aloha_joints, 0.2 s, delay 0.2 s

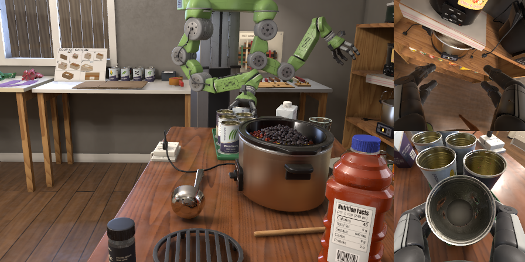R joints -30 -35 64 76 98 108 -55, 495 -175 64, 54 -55 -64, -71 -70 0, 55, tips 19 -35 146, 18 37 146, -18 41 146, -18 -39 146. L joints 69 -13 70 95 136 138 -118, 281 626 303, 38 60 -70, 92 -17 35, 91, tips 18 54 146, 18 -53 147, -18 -54 147, -18 54 146. Torso joints 624. Base. Camera 1856 -966 444, -89 38 -26, 39 92 1
[1.205, -0.223, 1.222, 1.666, 2.371, 2.403, -2.062, 0.72, 0.018, 0.054, 0.146, 0.018, -0.053, 0.147, -0.018, -0.054, 0.147, -0.018, 0.054, 0.146, -0.518, -0.607, 1.118, 1.320, 1.707, 1.879, -0.962, 0.44, 0.019, -0.035, 0.146, 0.018, 0.037, 0.146, -0.018, 0.041, 0.146, -0.018, -0.039, 0.146, 0.624, 0.000, 0.000, 0.000]

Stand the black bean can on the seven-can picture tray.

[1.202, -0.222, 1.222, 1.665, 2.369, 2.402, -2.061, 0.72, 0.018, 0.054, 0.146, 0.018, -0.053, 0.147, -0.018, -0.054, 0.147, -0.018, 0.054, 0.146, -0.514, -0.594, 1.100, 1.306, 1.715, 1.870, -0.943, 0.32, 0.019, -0.019, 0.142, 0.018, 0.010, 0.140, -0.018, 0.013, 0.140, -0.018, -0.012, 0.140, 0.624, 0.000, 0.000, 0.000]
